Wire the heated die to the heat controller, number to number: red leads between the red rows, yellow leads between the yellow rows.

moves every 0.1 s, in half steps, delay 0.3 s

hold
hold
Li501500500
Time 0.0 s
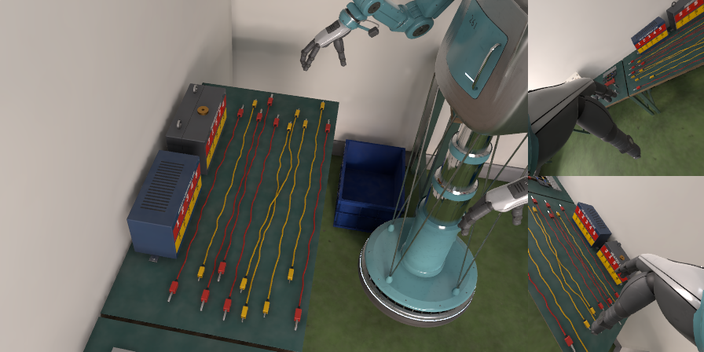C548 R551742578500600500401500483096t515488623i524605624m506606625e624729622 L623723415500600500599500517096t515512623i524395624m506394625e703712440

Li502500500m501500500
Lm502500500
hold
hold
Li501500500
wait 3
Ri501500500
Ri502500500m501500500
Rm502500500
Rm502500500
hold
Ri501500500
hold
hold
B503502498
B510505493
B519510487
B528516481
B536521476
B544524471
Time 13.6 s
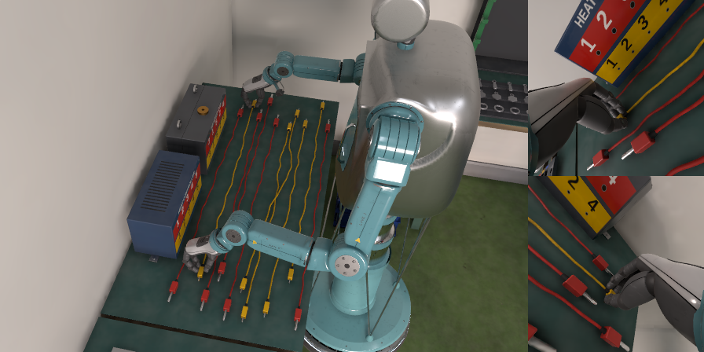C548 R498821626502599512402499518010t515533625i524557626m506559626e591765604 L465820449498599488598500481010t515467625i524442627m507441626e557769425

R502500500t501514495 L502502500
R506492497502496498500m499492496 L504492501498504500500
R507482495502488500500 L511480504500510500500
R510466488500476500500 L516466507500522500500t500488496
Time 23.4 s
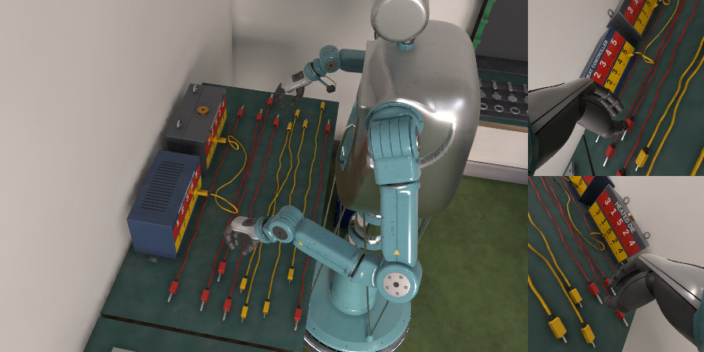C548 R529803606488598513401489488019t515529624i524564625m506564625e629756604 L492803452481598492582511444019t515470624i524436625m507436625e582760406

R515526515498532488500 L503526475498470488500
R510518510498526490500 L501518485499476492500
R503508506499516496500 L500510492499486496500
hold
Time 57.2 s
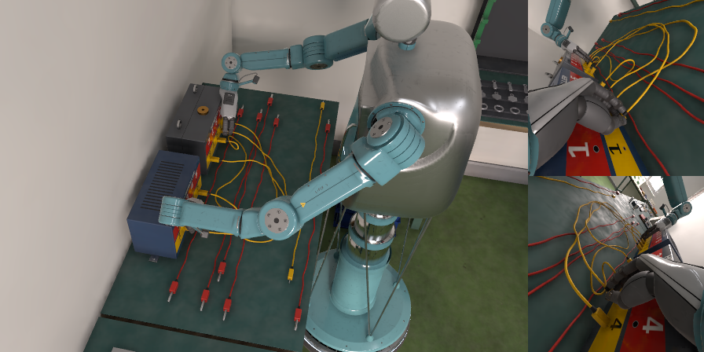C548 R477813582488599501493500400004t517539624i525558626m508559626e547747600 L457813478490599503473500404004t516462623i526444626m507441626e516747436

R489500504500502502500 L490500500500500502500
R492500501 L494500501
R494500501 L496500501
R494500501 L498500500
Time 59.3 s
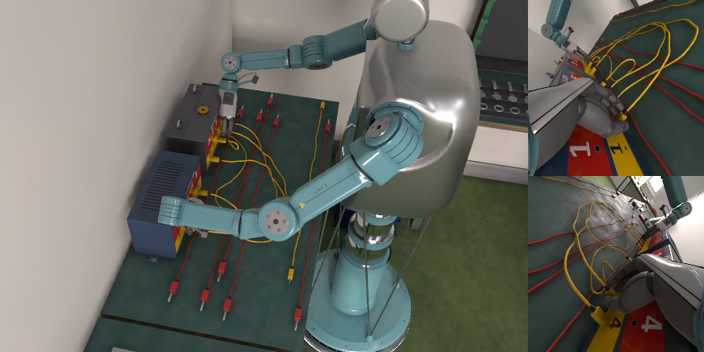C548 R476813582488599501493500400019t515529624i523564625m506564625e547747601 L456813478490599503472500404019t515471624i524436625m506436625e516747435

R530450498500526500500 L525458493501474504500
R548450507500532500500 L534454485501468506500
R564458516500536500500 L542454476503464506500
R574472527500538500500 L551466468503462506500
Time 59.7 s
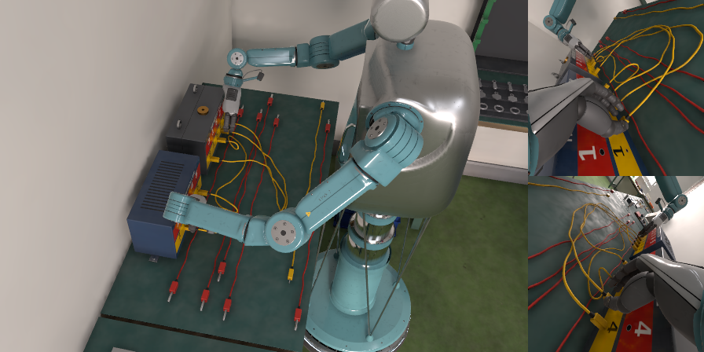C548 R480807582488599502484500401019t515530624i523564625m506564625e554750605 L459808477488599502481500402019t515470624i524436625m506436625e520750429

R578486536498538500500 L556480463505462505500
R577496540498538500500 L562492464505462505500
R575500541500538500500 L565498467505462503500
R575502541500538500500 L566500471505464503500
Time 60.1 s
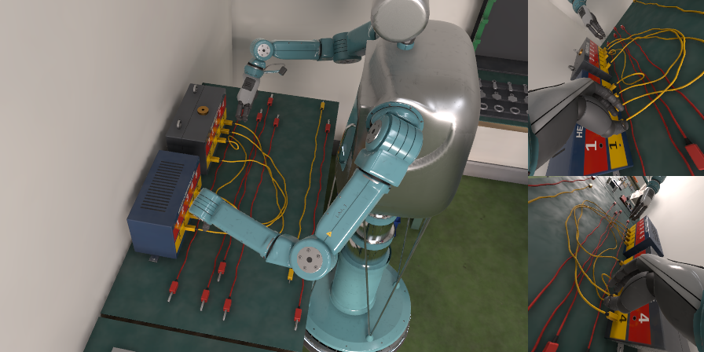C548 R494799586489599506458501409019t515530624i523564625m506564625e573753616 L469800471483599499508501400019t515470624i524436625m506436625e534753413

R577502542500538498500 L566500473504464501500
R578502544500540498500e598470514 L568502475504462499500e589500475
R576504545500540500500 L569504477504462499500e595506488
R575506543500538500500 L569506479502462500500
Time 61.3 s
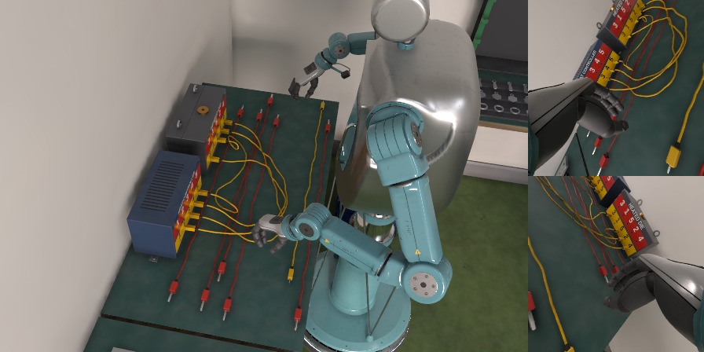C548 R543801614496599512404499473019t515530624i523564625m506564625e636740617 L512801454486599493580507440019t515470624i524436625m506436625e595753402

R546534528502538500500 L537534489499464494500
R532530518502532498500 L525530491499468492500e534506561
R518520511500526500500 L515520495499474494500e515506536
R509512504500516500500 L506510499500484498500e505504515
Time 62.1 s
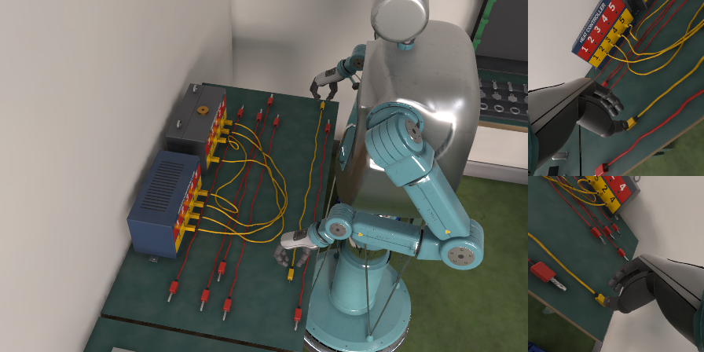C548 R561811625502599512402500519019t515530624i523564625m506564625e649746593 L527811449498599489598500481019t515470624i524436625m506436625e619753424

R500528502 L500528500e491504494
R500536502 L498536500e488504488
R500538500 L498538500e486504488
R500530500 L500532500
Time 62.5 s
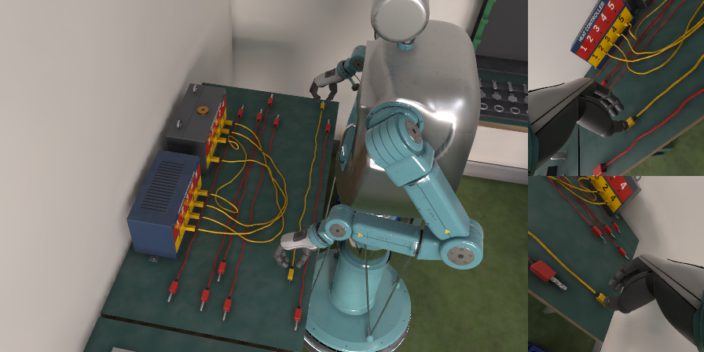C548 R561813625502599512402500518019t515530624i523564625m506564625e649746592 L527813449498599489598500481019t515470624i524436625m506436625e619754425

R500522500 L500522500
L500510500
hold
L502502500500500498500
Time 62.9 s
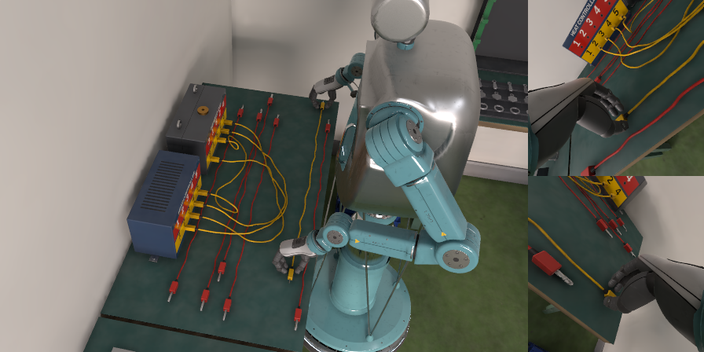C548 R561820625502599512402500518019t515530624i523564625m506564625e647748592 L527820449498599488598500481019t515470624i524436625m506436625e617754423

Rt500503500i500499500m500497500 Lt500497500i500502500m500503500
Rt500505500i500496500m500495500 Lt500495500i500504500m500505500
Rt500505500m500495500 Lt500495500m500505500
Rt500505500i500496500m500495500 Lt500495500i500505500m500505500
Rt500501500i500496500m500499500 Lt500498500i500505500m500501500
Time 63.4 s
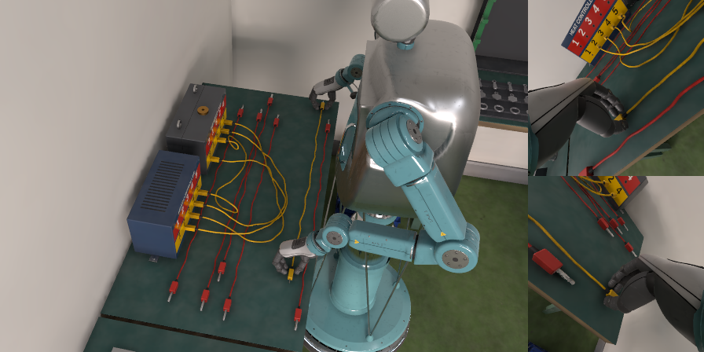C548 R561821625502599512402500518016t515531624i523563625m506562625e647749592 L527821449498599489598500481017t515469624i524437625m506438625e617755423

Rt500500499i500496500 Lt500501500i500505500
R500502500i500495500 Li500506500
Rt500507498i500499499m500496498 Li500506500
Rt501512497i499498499m500494498 Lt500497499i500502499m500501499
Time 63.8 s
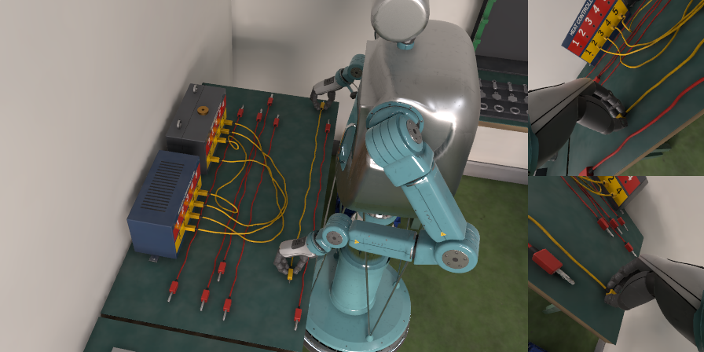C548 R561821625502599512402500518010t515534625i524559625m507559626e647749592 L527821449498599489598500481010t515466625i524441626m506441626e617755423

Rt502516496i499496498m499493497 Lt501491497i499503498m500504498
Lt501486496i498505497m500506498
Rt501513496m499493497 Lt501485496i498507498m500506498
R500498500i499494498 L502502498t501487496i498507497
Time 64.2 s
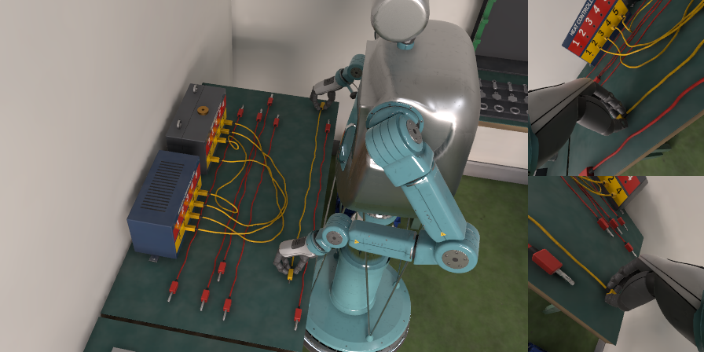C548 R561821625502599512402500518007t515535624i524558625m507558625e647749592 L527821449498599489598500481009t515467625i524444626m506441625e617755423

R500484500500496500500 L502492498498506500500m499506497
R494466501500490500500 L500480498498512500500
R476452503500478500500 L494464503500522500500t501490497i499506498
R453448501500466500500 L487454505500532498500t501492497m500504498
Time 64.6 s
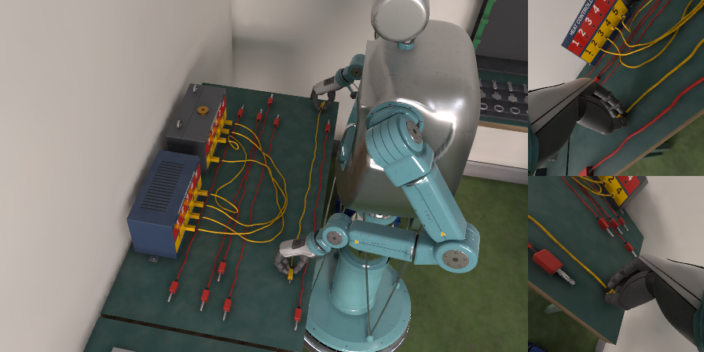C548 R561820625502599512402500518007t516536624i524558625m506558626e647749592 L527821449498599489598500480007t515465624i523444626m507442625e617755423

R428458495500462500500 L469458510500538498500
R410472487500462500500 L450468518500540500500i499505498
R406480467500462500500e423506568 L441478521502538500500t500490497
R415482447500462500500e426512551 L439484522502538500500
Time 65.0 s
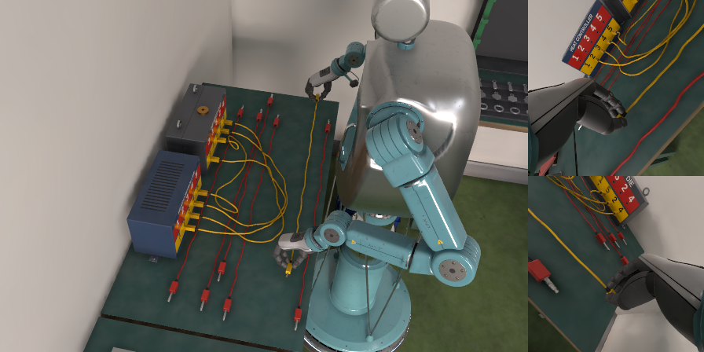C548 R554811625500599512400500499007t516536624i524558625m506558626e646743603 L525813449496599488593499462007t515465624i524444625m506442625e612752412

R426484431500462500500e430514538 L439486520502538500500
R434486421498460500500e430514528 L438486518500538500500
R437486416498460500500 L438484518500538500500t501489497i499506498m499505498
R441488414498462500500 L438482518502538500500t501488497m499506498
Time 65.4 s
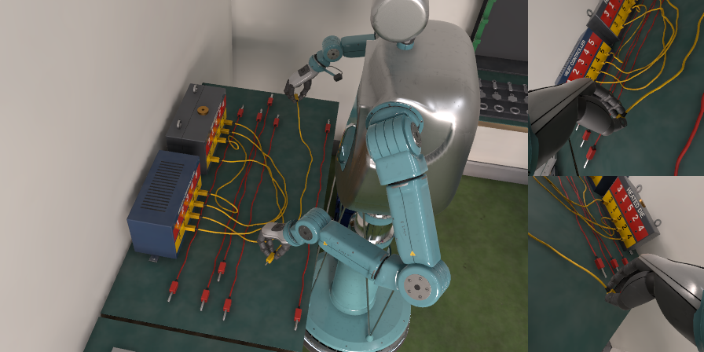C548 R535806617497599512404501471007t516536624i524558625m506558626e631743618 L512808454493599490578500437007t515465624i524444625m506442625e592752398

R442488411498462500500 L438482514502538500500t501487496i499507498
R444488411498462502500 L437482512500538500500
R446490410498462502500 L438484514500538500500
R446492410498462500500 L438486514502538500500
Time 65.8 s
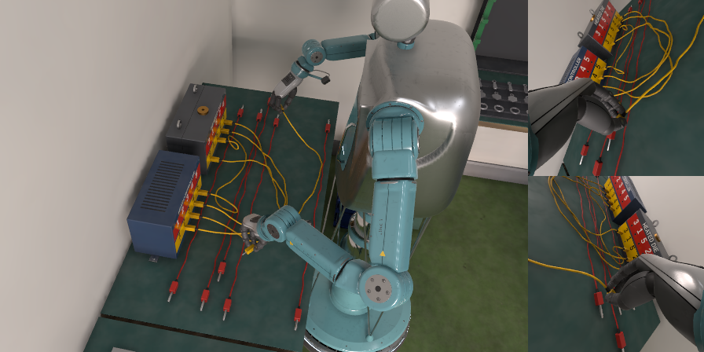C548 R521804598494599511416501445007t516536624i524558625m506558626e615747622 L499805458491599493557499418007t515465624i524444625m506442625e570748392

R442492411500462500500e410536464 L435492512502538500500
R440494412500462500500e406532457 L435498512502538500500
R437498416498462500500e404522453 L438510514500538500500
R434504423498462500500 L439522514500538502500
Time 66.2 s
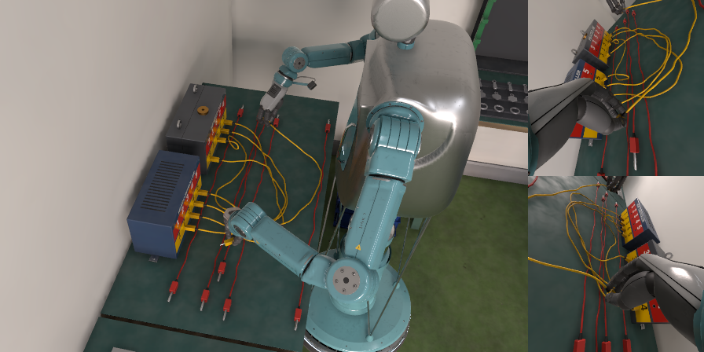C548 R509802579491599508435500424007t516536624i524558625m506558626e597754619 L485802461489599496532499405006t515465624i524444626m506442625e552746394

R427520437500462500500 L443532511500538502500
R422534452500462500500 L447536508500538500500
R426542477500462500500 L454536507500538500500
R439544499498464502500 L463532507500538502500
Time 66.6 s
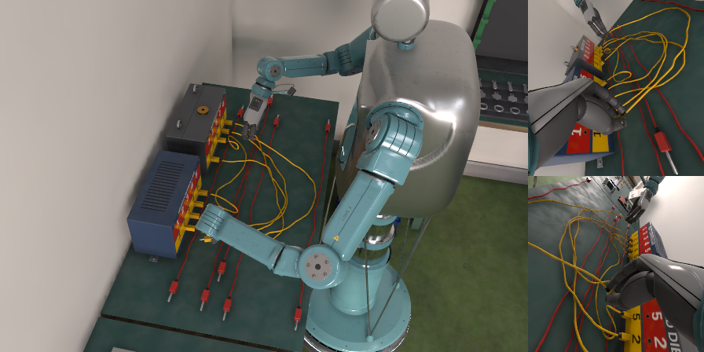C548 R495802561489599505460500408007t516536624i524558625m506558626e576759609 L472805464488599499504500400006t515465624i524444626m506442625e538748404

R459536508498472502500 L474524505498530502500
R475524507500480500500 L484516503498518500500
R487512505 L492508500498508500500
hold
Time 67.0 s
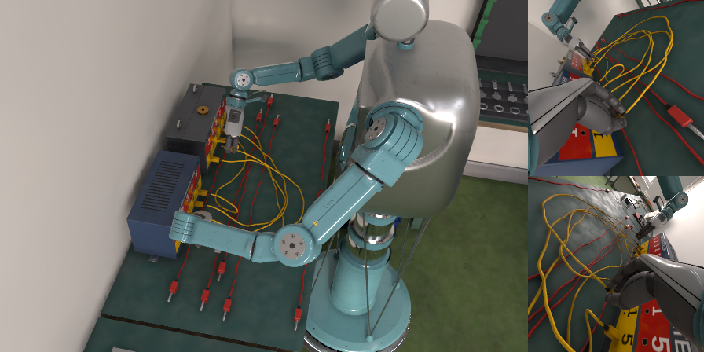C548 R481811557488599501486500401007t516536624i524558625m506558626e556756599 L462812466488599504476501403006t515465624i524444626m506442625e525748418

hold
L500500498500500500500
hold
L500500500
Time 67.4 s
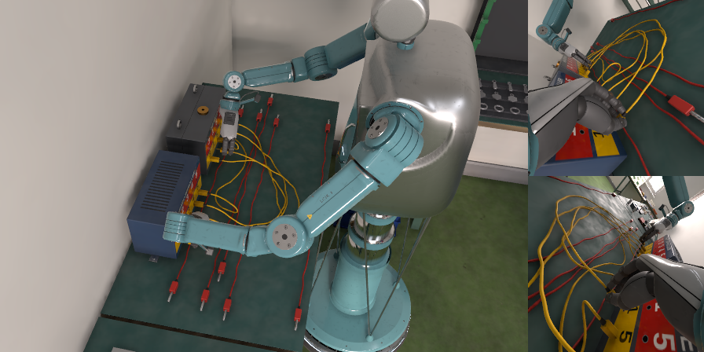C548 R478813558488599501492500400007t516536624i524558625m506558626e551753595 L461813466488599503470500405006t515465624i524444626m506442625e521747423

hold
R498502500500496498500 L498500500
R496502501500494498500 L496500503500498500500
R490500502500496498500 L491500504
R489500504500498498500 L489500504
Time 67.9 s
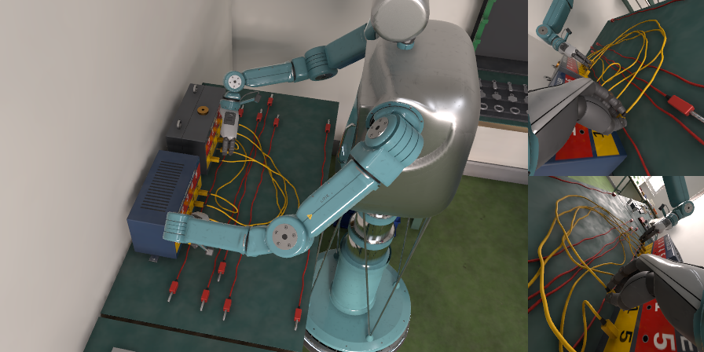C548 R478813558488599501492500400007t516536624i524558625m506558626e551753595 L461813466488599503470500405006t515465624i524444626m506442625e521747423

R486500503 L489498504
R486500503 L488500502
R492500501
L496500501
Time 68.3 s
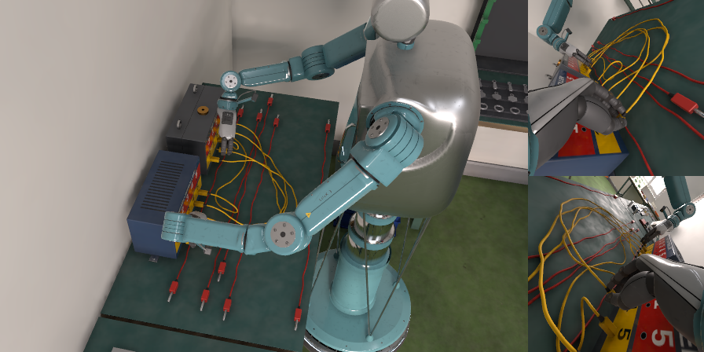C548 R477814559490599500495500400007t516536624i524558625m506558626e548751593 L459813466488599503471500404006t515465624i524444626m506442625e520747425

hold
hold
R500500500500498500500t501517494i498492497m500491496 Lt501483494i498509496m500508496
R498500502t503531486i497486494m499484492 Lt503469486i496516493m499515492
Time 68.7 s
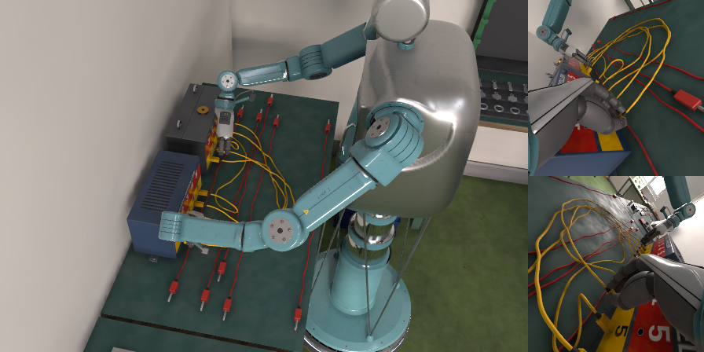C548 R475814559490599500495500400007t516536624i524558625m506558625e546750592 L458813466488599503471500404006t515465624i524444626m506442625e518746426

R491500504t506542475i496479490m499478487 L490500500500498500500t506458475i495523489m499521488
R483500507t506542474m499477487 L482500499t506458475
R477498508i496478490 L474498501500498502500m500521488
R476498511500502502500 L473498499501498504500t506459475i496524488
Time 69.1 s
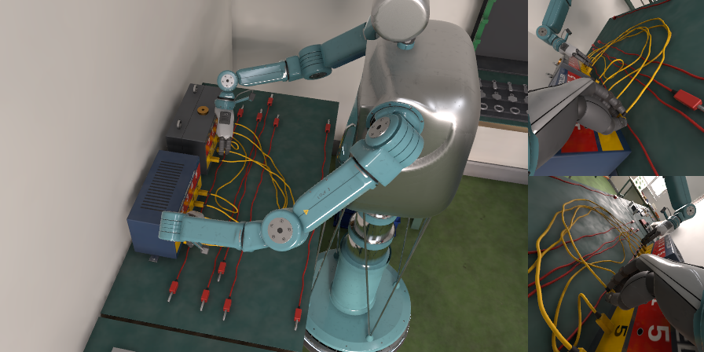C548 R475814559490599500496500400006t516537624i523558625m506558625e545750592 L458813466488599503471500404005t516464624i523444625m505443625e518746426

R474500511501502504500t505541475i495477489m499476486 L471496499t506459475i495525488m499523487
R477502508 L476500501
R479502508 L478498500499498504500
R481502508t504541475m498474485
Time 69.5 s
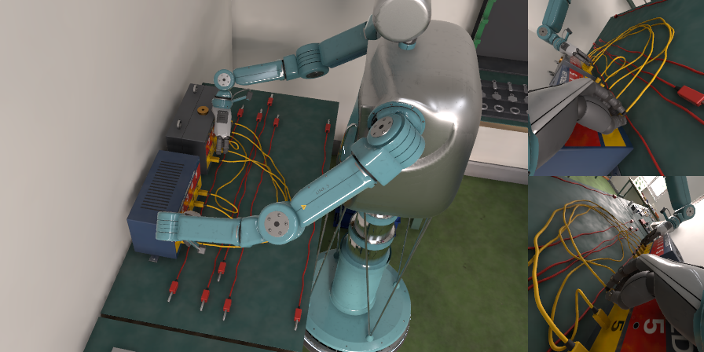C548 R473813560490599500496499400004t517539623i526558625m506559626e542748590 L455813467488599504472500404004t516462623i523443626m506442626e515744430

R485502505 L484500501500498502500
R489502504500500498500 L490500500
R492502501 L494500501500500502500
R496502501500500498500 L496500501
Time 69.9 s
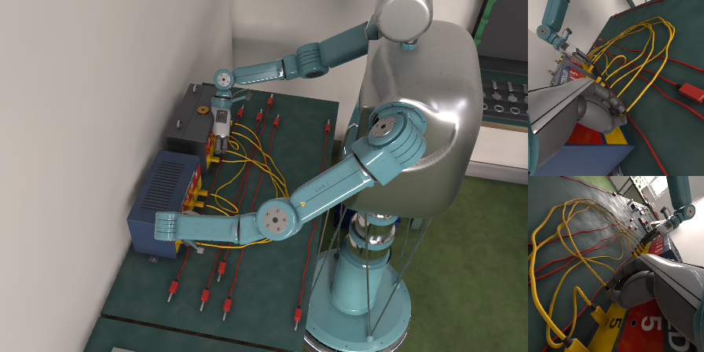C548 R472813560488599500496500400004t518540623i525559626m507560627e542747589 L455813467488599503472500404004t517461623i525443626m506441626e514743432

R496502501 L496500501
L496500501500498500500
hold
hold
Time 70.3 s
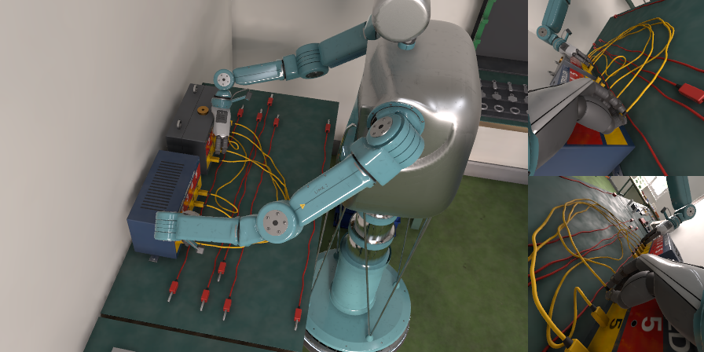C548 R472813560489599500496500400004t517540623i525559626m506560627e542748590 L455813467488599504471500404004t517462623i525444626m506442626e515744430

Rt504537478i495478490m499476486 Lt504462478i494522489m499521488
Rt501519491i497489495m500487493 Lt501479491i497510495m500510494
Rt499497499i499502499m500501497 Lt499501499i499496499m500498498
Rt498489501i500506500m500505499 Lt499509501i499491500m500493500
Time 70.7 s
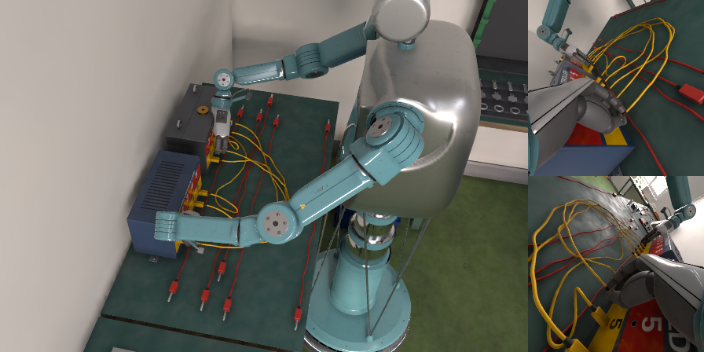C548 R472813560489599500496500400004t517540623i525559626m506560627e543748590 L455813467488599504471500404004t517462623i525444626m506442626e515744430

Rt498487501i500507500m500505499 Lt498511501i500491500m500493500
Rm500504499 Lt499510501i499493500
Rt500496501m500502500 L500502500t500504500i499498500m500499500
R502504500t500500501i499500500 Lt500499500
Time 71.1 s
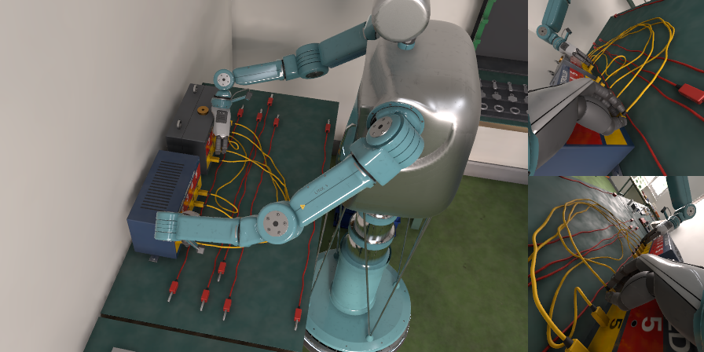C548 R472813560489599501496500400011t516536623i524562625m506563625e543748590 L455813467488599503472500404011t516465623i524439625m506438625e515744430

Rt500501500i500499500m500499500 Lt500499500i500501500
R504504499m500499500 Lt500499500
R506500499i500499500 L502498500
R510492498500502498500 L506490499500498502500
R514478497501510504500 L510480498501490506500
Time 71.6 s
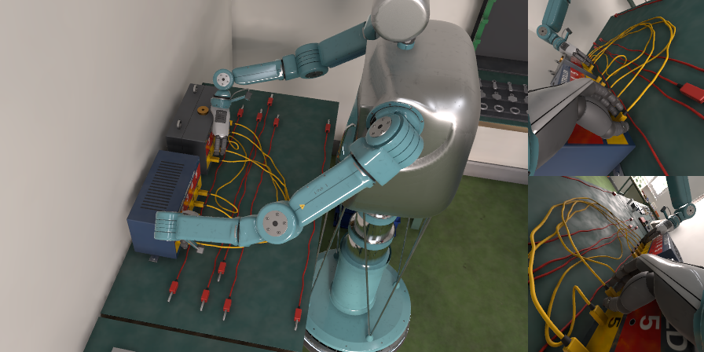C548 R472813560488599501496500400024t515527625i524566625m506566625e542748590 L454813467488599504472500404023t515472624i523434625m506434625e515744430

R520464496502520510500 L516472497502482512500
R528458499503526516500 L521466494503476516500
R539454501501530518500 L527462491505470517500
R548460507499534518500 L530462488505468517500
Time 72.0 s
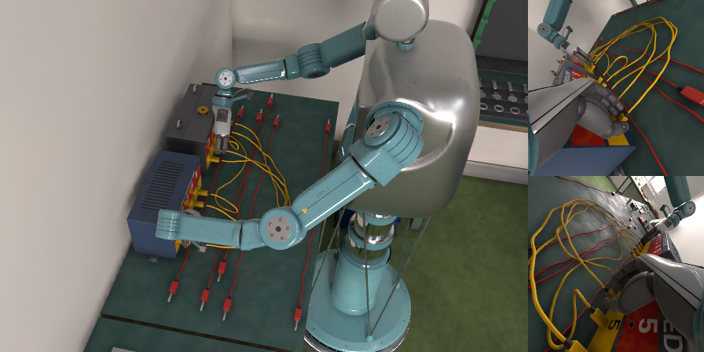C548 R473811560488599501493501400022t515528624i524565625m506565625e546750593 L455811467486599503475500403023t515472624i524434625m506435625e518746426

R554472514499534518500 L535466481507468517500
R552482527497534519500 L536474475509470515500
R546488540497534517500 L537484469509468515500
R536494550497536515500 L532490463509468513500
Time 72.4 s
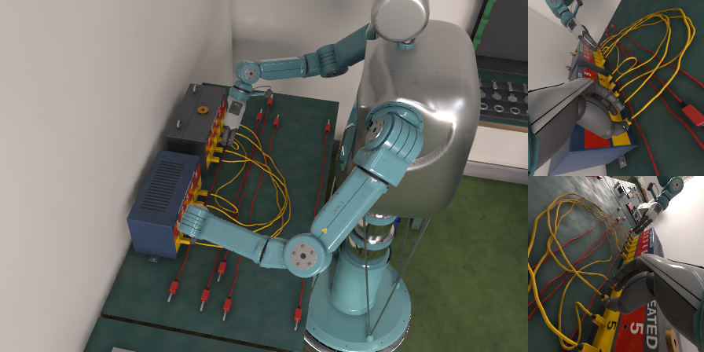C548 R481802560477597507471500404022t515528624i524565625m506565625e563757604 L460803464474596501496500400022t515472624i524434625m506435625e532749410

R529498556495536515500 L522494457510468510500
R523500559494536513500 L513496453510466510500
R522500561494538509500 L509498449510466508500
R518500562493538507500 L503498451509466504500
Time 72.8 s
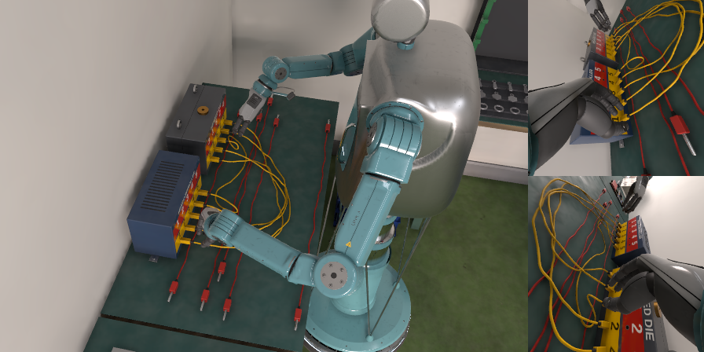C548 R490799569467594513447493415022t515528624i524565625m506565625e582760611 L468799458463593499519507402022t515472624i524434625m506435625e547747397

R516500562493538505500 L497500450510464500500
R514502561493538503500e541514478 L491504451510464498500
R512502561490538500500e532516474 L485508452507464497500
R508504564491538498500 L474512460505464495500
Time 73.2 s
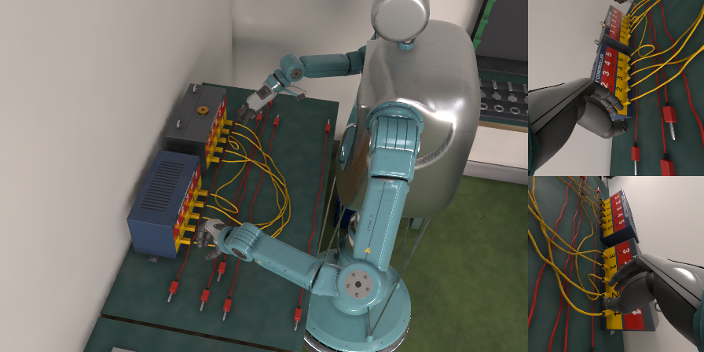C548 R495798582464592518427484433022t515528624i524565625m506565625e597760611 L469798447459591496543516411022t515472624i524434625m506435625e558745391

R504506564491538496500 L466518472504464491500
R497512562492538491500 L458524484504466489500
R489518559492538489500 L454526494504466487500
R475524552494536489500 L454526503504466487500
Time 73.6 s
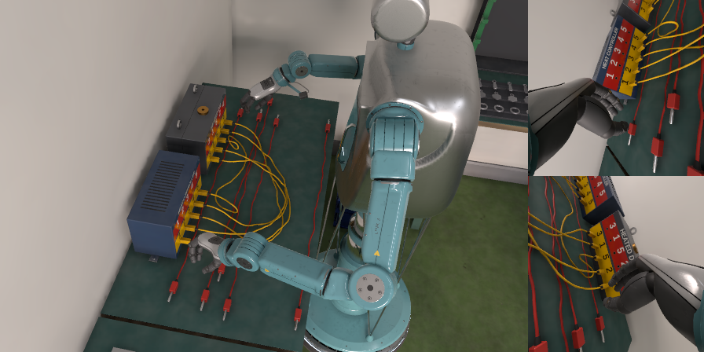C548 R498799595469593521412480458022t515528624i524565625m506565625e604763607 L466800437463592492565520427022t515472624i524434625m506435625e563749394

R462532538493536487500 L454526507501466485500
R457534522495536487500 L457526508499466484500
R457532510497536484500 L461522507499468484500
R464526505497534484500 L469516508497470486500
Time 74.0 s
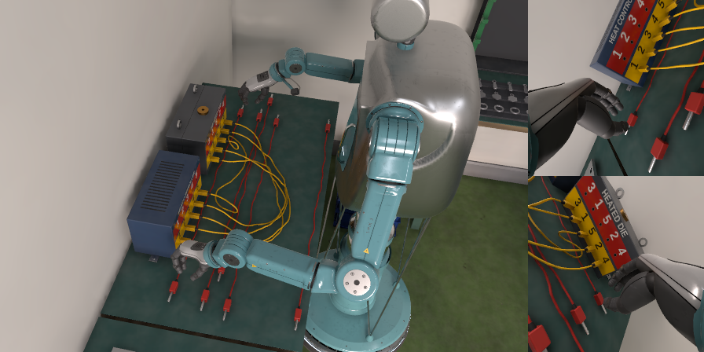C548 R496803608482596522402485485022t515528624i524565625m506565625e599766602 L457805435474596487583515446022t515472624i524434625m506435625e557758405

R474516503497528486500 L479510506495474487500
R486510501500520492500 L489506504496482491500
R494504501 L494502501499492496500
R500500500500502500500
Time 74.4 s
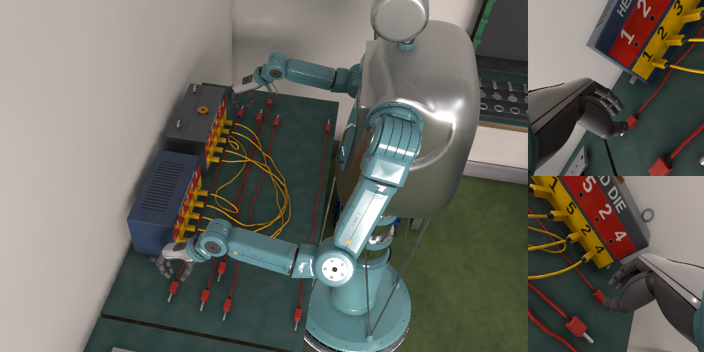C548 R488810612499598521401496512022t515528624i524565625m506565625e584769593 L449810436490598482595504468022t515472624i524434625m506435625e546763418

R500498500
hold
R498508500 L500508500500498500500
R498522500 L500520500500496500500
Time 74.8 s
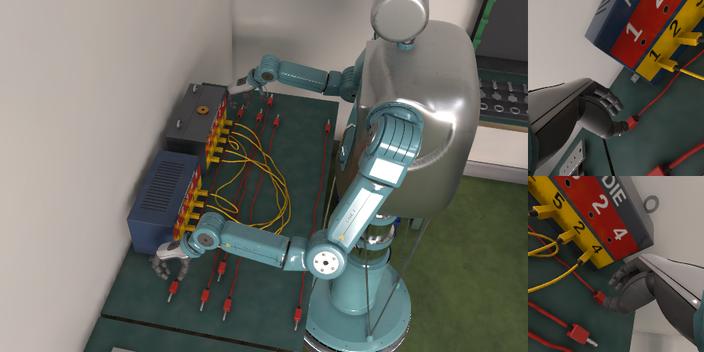C548 R486811612504598521402500521022t515528624i524565625m506565625e579769590 L448811437496598480597499476022t515472624i524434625m506435625e543763422

R498532500 L500532500
R498538500 L500538500498498500500
R500536500 L500536500498498502500
R500528500 L500526500500498502500
